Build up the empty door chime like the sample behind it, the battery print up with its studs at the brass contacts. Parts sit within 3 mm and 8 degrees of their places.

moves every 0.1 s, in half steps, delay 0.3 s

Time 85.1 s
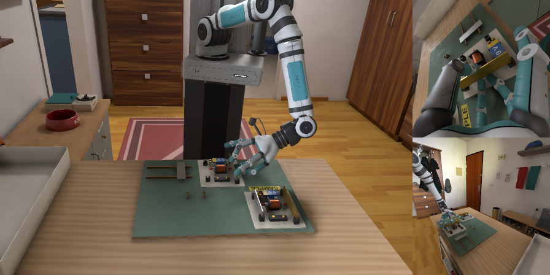C529 R531649478416553490553585504024t500480646i589471645m511516646r489516646l403468642e551527533

hold
R496500503
hold
hold
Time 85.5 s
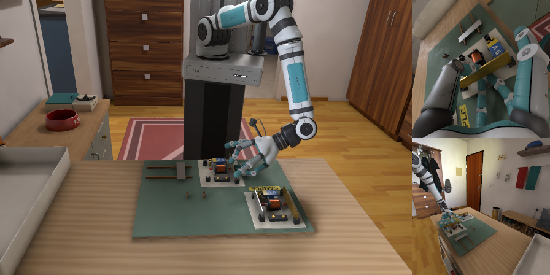C529 R531649478416554491553584505024t500480646i589471645m511516646r489516646l403468642e551528533

Rt500504498m501495498r499495498l499500499
Rt500499500m501500500r500500499l499500500
Rr500501500
Rm501501500r499501500
Rt500500499m501501500r499501500
Rt500499500i502499499m502502500r498502500
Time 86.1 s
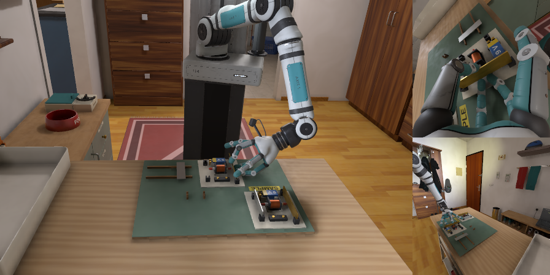C529 R531649478416554491553584505025t500479646i589471645m511516646r489517646l404469643e551528533

R500500502t500499500
R504500501m502502501r498502501
R507500503m502502501r498502501
R507498503
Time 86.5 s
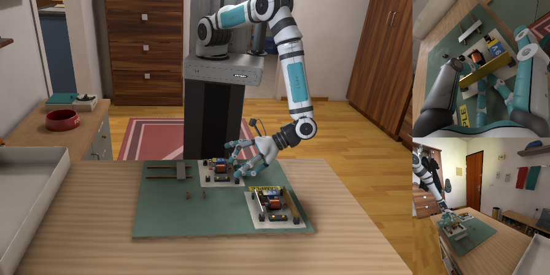C529 R531649478416554491553584505026t500478646i589471645m511517646r489517646l402469642e551528533

R503490504t500501500m500501500
R496482503t500501500i506498497l495498497
R492478503t500499500i514495492l490497493
R490482502i516495490l488496491
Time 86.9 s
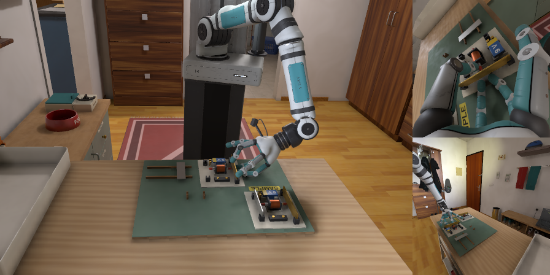C529 R533649478416554491553584505030t500477646i591471644m514519647r487519646l402468641e552528534

R494484501i514495490l492497494
R494488501i509497493m501500500l494498495
R496492503i506498495l496499496
R496496503l497499497
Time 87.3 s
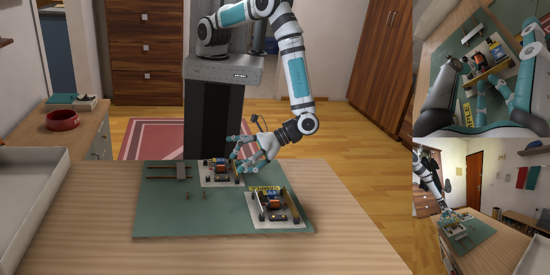C529 R532645478416554491553584505031t500477646i605466636m513519646r486519646l393465634e550524535

Rl498499498
R498500502i501500499l496499496
hold
Rl498499498
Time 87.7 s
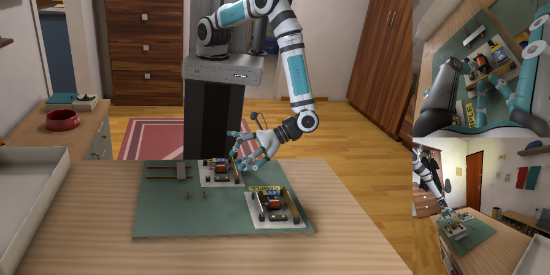C529 R531643478416554491553584505031t500477646i612464630m514519646r486519646l390464632e550523535

Rt500498500m501502500r499501500l497499497
R502490502495504497500t500496500i502499498m502503500r498503500
R507478503489512494500r498502500l499499498
R503470504476526488500
R494470503463540482500i501500499l498499498
R486472498456548479500l498500498
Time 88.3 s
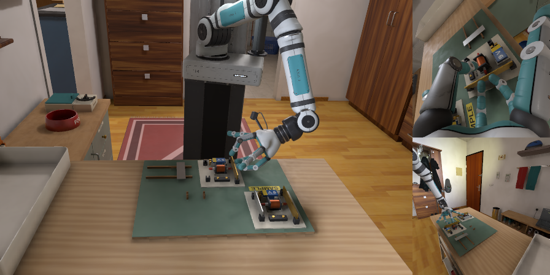C529 R532642478417555492555584502036t500474646i612464630m515521646r485521646l388464630e549521536

R477476498454554479500
R467480499454556479500l498500498
R461482498454556481500i502499498
R455486499457556483500l498499498
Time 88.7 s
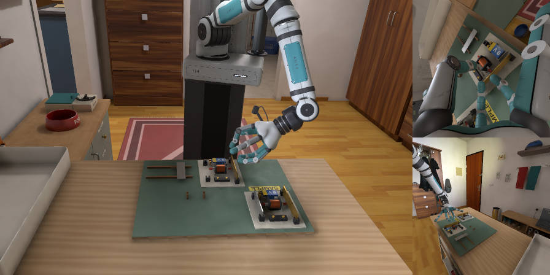C529 R531636478423564500560571462038t500473646i612464630m516522647r484521647l389464631e543514537

R451492498457558485500l498499498
R447496499459560486500i500500499
R445498497459560486500l496499496
R443500497459560486500
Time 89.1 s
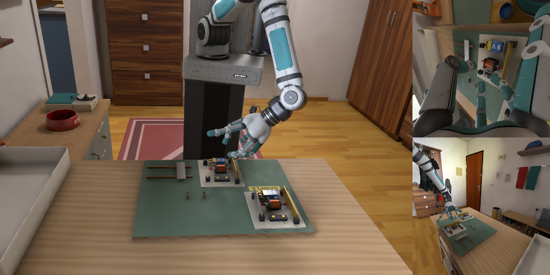C529 R523633478435575507542543420038t500473646i613463629m516522647r484522647l391465633e533506539

R441502498461562486500
R441506500464562488500i500500501
R441510498464562490500
R443512499464564490500i500500501
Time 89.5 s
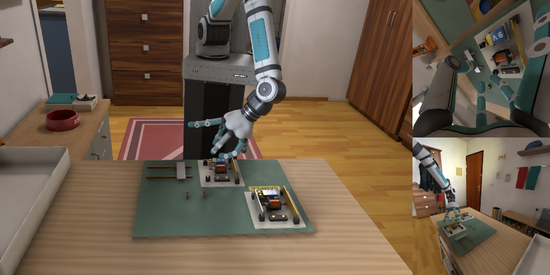C529 R513633477445583509508517402038t500473646i612464629m516522647r484522647l390465632e525503539

R445514499464566490500
R447516499466566489500
R451518500468564489500i501500499
R457518499468564489500
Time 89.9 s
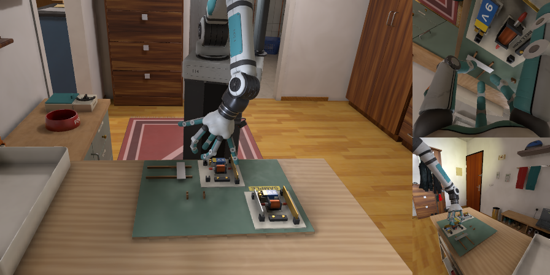C529 R500635476459591509456488411038t500473646i613463629m516522647r484522647l390465632e513499540

R462520500470564491500
R470520501472558492500i502499498
R476518502476550492500
R484514503483536493500
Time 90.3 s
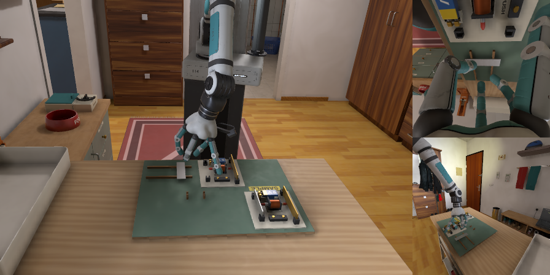C529 R491639475469595504418476448038t500473646i611464631m516522647r484522647l390465632e506499540

R490510504489524496500
R494506503493516497500
R494504503494512499500
R494504503496508499500
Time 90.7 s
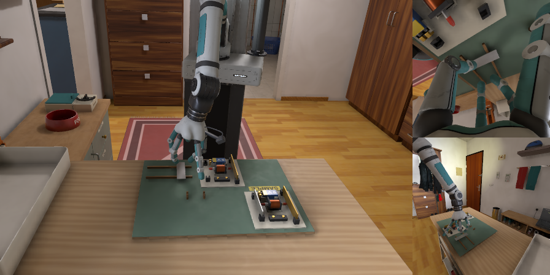C529 R487643475475597499405475481038t500473646i613463629m516522647r484522647l390465632e503499540

hold
hold
hold
hold
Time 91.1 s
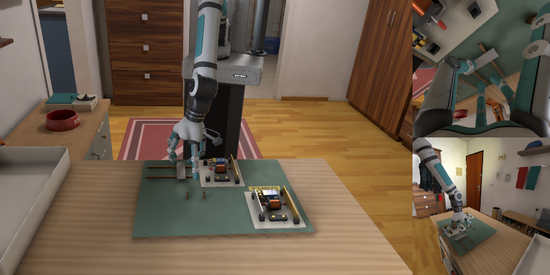C529 R486643475476597497404476490038t500473646i613463629m516522647r484522647l390465632e502499540

R500520502
R500538502
R498540500
R498528500500500500500
R499520504
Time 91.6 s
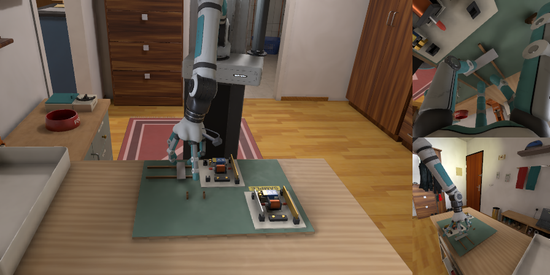C529 R486646475476597497403476490038t500473646i613463629m516522647r484522647l390465632e502502537

R499514504
R496508503
Rt500500501
hold
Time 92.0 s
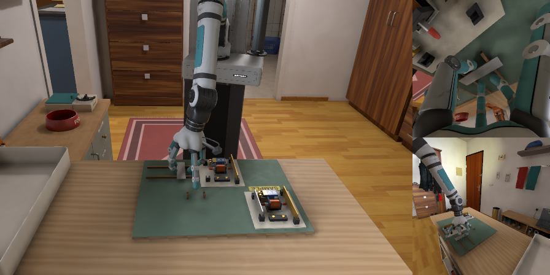C529 R487651474476597498404476490038t500473646i613463629m516522647r484522647l390465632e502504535

hold
hold
Rt500501501m499499500r501499500l497499497
Rt500504500m497496500r503496500
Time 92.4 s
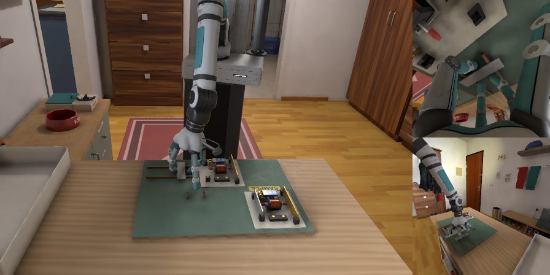C529 R487652474476597497403476490037t500474646i613463629m516522647r484522647l390465632e502505535

hold
Rt500505500m497496500r503496500
R496504503t500504500m497496500r503496500
Rt500504500m497496500r503496500
Rt500501499i499500500m499499499r501498499
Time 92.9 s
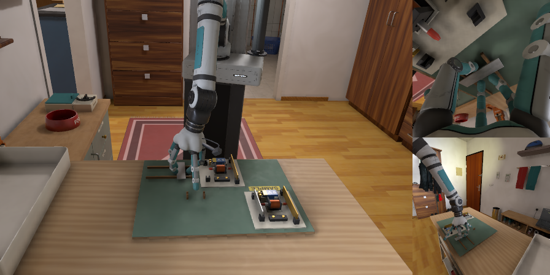C529 R487652474476597497403476490029t500478646i613463629m513518647r487518647l390465632e502505535

Rt500504497i498501502m497496497r503496497l498499498
Rt500508496i495502504m496494496r504494496l502500501
Rt500508496i494502505r505493496l505501504
Ri494502505m496493497l506502505
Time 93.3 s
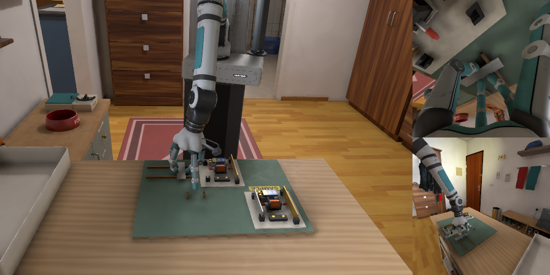C529 R486652474476597497404476490025t500479646i611464631m512517646r488517647l390465632e502505534

Ri496501503m496493496l504502503
Ri498501502l503501502
Rr503492496
hold
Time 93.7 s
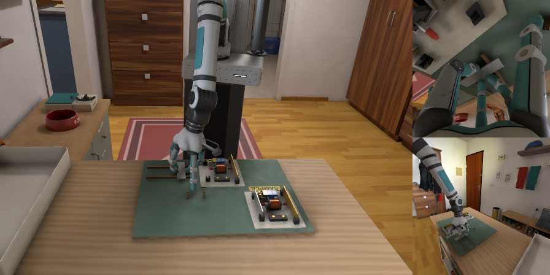C529 R486652474476597497404475490024t500481645i602467639m511517646r489517646l398467639e502505534

R498498502502502500500
R498484502506504497500i499500501m497492496
R498466500513506494500
R504460499526510484500
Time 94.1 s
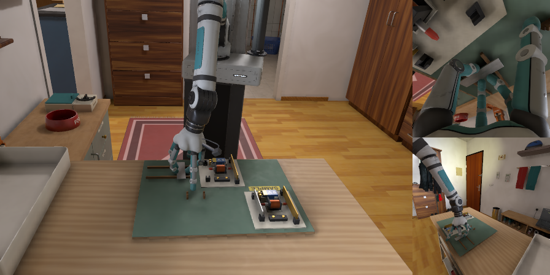C529 R486652474475597498404475490024t500481645i601468640m511517646r489517646l403468642e502505534

R512464500536514472500
R522472500540514457500
R531476501535512443500
R537486502523512433500
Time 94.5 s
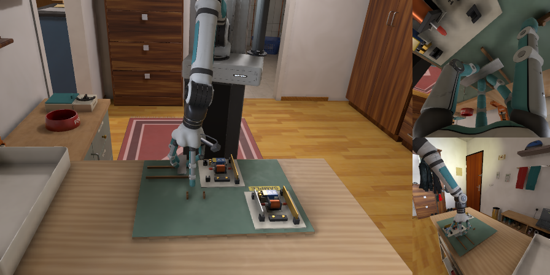C529 R488645474487598516401488494024t500481645i598468641m511517646r489517646l403468642e500506534

R539494504512512427500
R536504506499510423500m499492496r502492496l497499498
R530514507487512423500
R523520506478514429500
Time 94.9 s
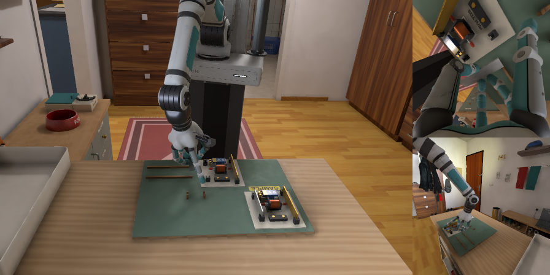C529 R498641475533588533406533504024t500481645i598468641m511517646r489517646l403468642e490514529

R515522508471514438500
R509522507474512456500
R503522508481508471500
R501514506489504484500
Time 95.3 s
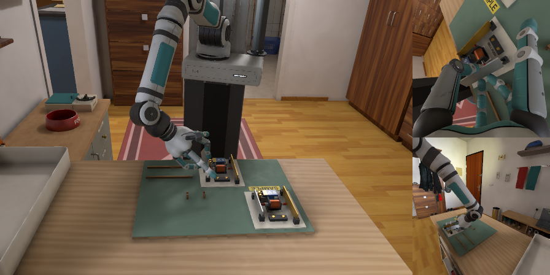C529 R504643475575564518435576502024t500480645i598468641m511517646r489517646l402468641e478524527

R499506504495502495500t500507497m499492497r501491497
hold
hold
hold
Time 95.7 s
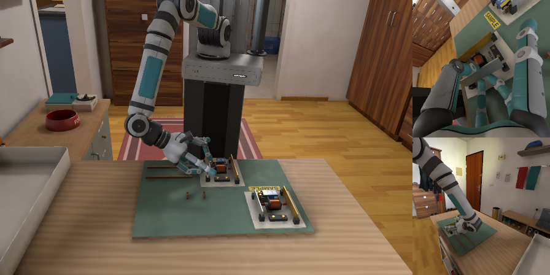C529 R505646475584554509446584497024t500480645i598468641m511517646r489516646l401468641e474529527

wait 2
R498504502504496499500
R498508500508494499500
R500510500m500492497r500492496
R500510502502498500500
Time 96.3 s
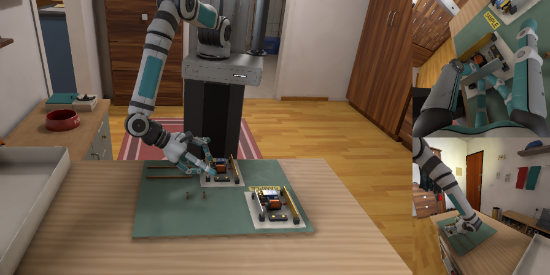C529 R505646475584554509446584497023t500480646i598468641m511516646r489516647l401468641e474529526

R500506500
R498504498
R498504500496500501500
R499504504494500499500
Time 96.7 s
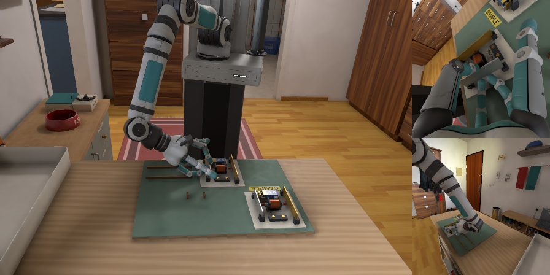C529 R506648475584553514446584499023t500480646i598468641m511516646r489516646l401468641e474532525

R499502504494500499500
R499502504496502501500t500508496m501492497r499491497
R499504504496502501500
R499506504496500499500
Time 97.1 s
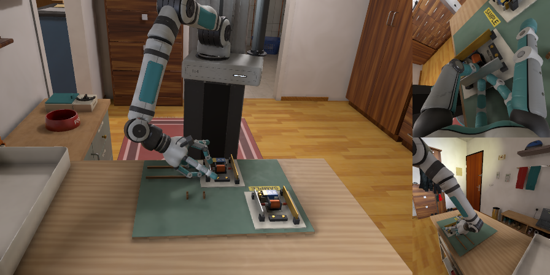C529 R506648474584553512447584496023t500480646i598468641m511516646r489516646l401468641e474532525

hold
hold
hold
hold
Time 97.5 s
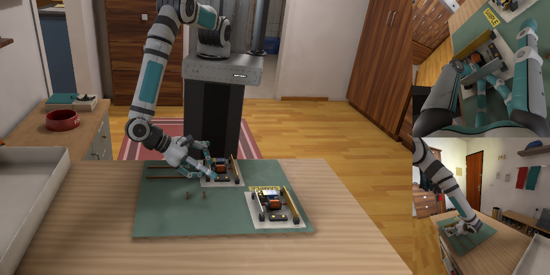C529 R506649474584554510447584494023t500480646i598468641m511516646r489516646l401468641e474532525

hold
Rt500504498m501496498r499496498l499500500
Rt500501500i501500500m500501500r499500500
Rt500499500
Rm501501500r499501500
Rt500499500m501501500l501500501
Ri499500501r499501500l500500501
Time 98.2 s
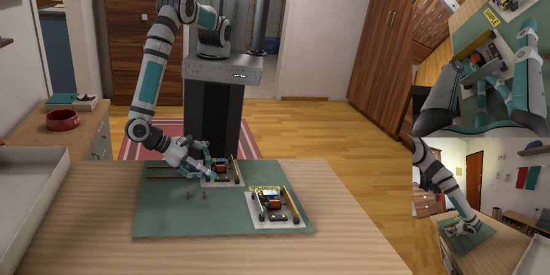C529 R506649474584554510447584494025t500479646i598468641m511516646r489517646l401468641e474532525

R494500503t500499500m501502500
R490500502i499500501
R488500502
R490498502t500501500m500502501
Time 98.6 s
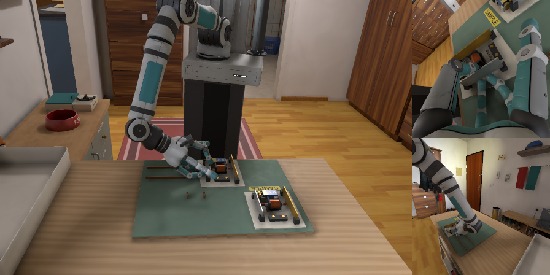C529 R506649475584554510447584494026t500478646i599468641m512516646r488518646l401468641e474532525

R492492503i501500500m500503501
R499484504
R503480504i504499497m500502500r499501500l496499498
R507482503t500499500i509497493l494498496
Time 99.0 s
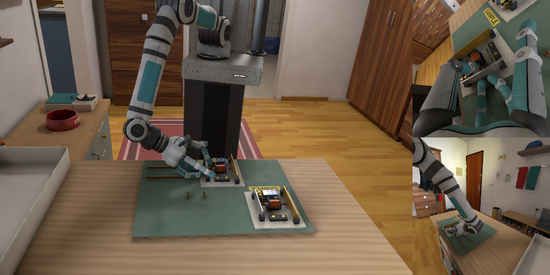C529 R504648474584554510447584494028t500478646i597468642m513517646r488518646l402468642e473531526

R504486501i510497492m501500500l489496491
R500488502i510497492l489496491
R498492502t500499500i508497493
R499496504r499500500l495498495
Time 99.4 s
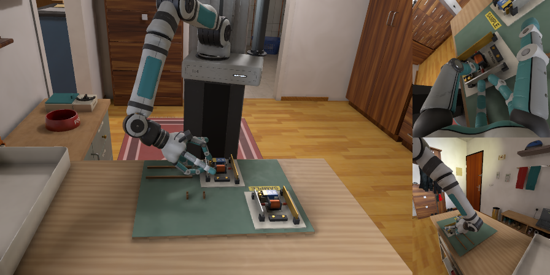C529 R505644475584554510447584494029t500478646i602467638m513519646r487519646l399467639e474528527

Ri503499497l497499497
hold
hold
R490484502498500502500t500496500m502503500r498504500
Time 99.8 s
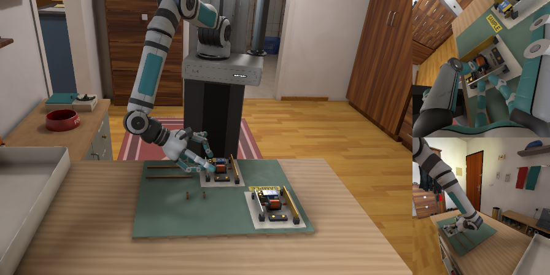C529 R505643475584554510447584494030t500477646i611464630m514519646r487519646l389464631e474527527

R480464499499500506500t500492500m505506500r496506500
R467442499499500508500t500490500m506509500r494509500
R461428498498500511500t500492500m506508500r494507500
R459424499498500512500r496505500
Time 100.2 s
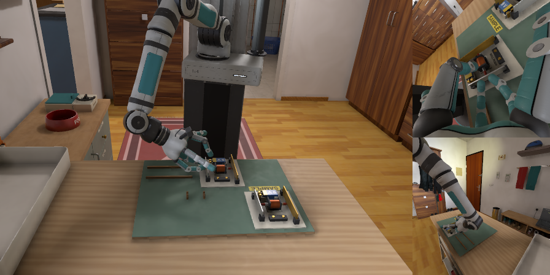C529 R504640474583555510446584494034t500475646i612464629m515520646r485520646l388463629e474524529

R459432499500500510500
R465448498500500510500
R473466498500500510500
R486482500
